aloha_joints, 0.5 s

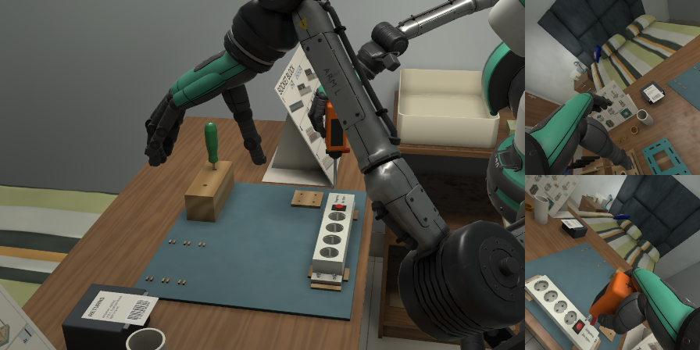R joints 25 114 -22 134 91 -35 28, 408 -283 251, 6 9 -99, 96 27 8, 36, tips 19 14 125, 25 65 126, 7 65 125, -10 43 56, -22 42 51. L joints 93 56 -43 98 71 -105 31, 496 299 462, 1 0 -100, -100 0 -1, 96, tips 15 12 123, 21 -106 124, 4 -106 125, -13 -107 122, -28 -104 102. Torso joints 300. Base. Camera 287 948 775, 20 -87 -45, -98 -20 -3
[1.619, 0.984, -0.747, 1.714, 1.246, -1.840, 0.540, 1.00, 0.015, 0.012, 0.123, 0.021, -0.106, 0.124, 0.004, -0.106, 0.125, -0.013, -0.107, 0.122, -0.028, -0.104, 0.102, 0.435, 1.986, -0.391, 2.343, 1.590, -0.606, 0.495, 0.37, 0.019, 0.014, 0.125, 0.025, 0.065, 0.126, 0.007, 0.065, 0.125, -0.010, 0.043, 0.056, -0.022, 0.042, 0.051, 0.300, 0.000, 0.000, 0.000]

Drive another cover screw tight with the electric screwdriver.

[1.618, 0.985, -0.746, 1.711, 1.247, -1.839, 0.536, 1.00, 0.015, 0.012, 0.123, 0.021, -0.106, 0.124, 0.004, -0.106, 0.125, -0.013, -0.107, 0.122, -0.028, -0.104, 0.102, -0.278, 2.169, 0.444, 2.454, 1.182, -0.778, 1.442, 0.22, 0.018, 0.052, 0.115, 0.021, 0.044, 0.117, 0.005, 0.045, 0.115, -0.011, 0.042, 0.056, -0.022, 0.042, 0.051, 0.300, 0.000, 0.000, 0.000]
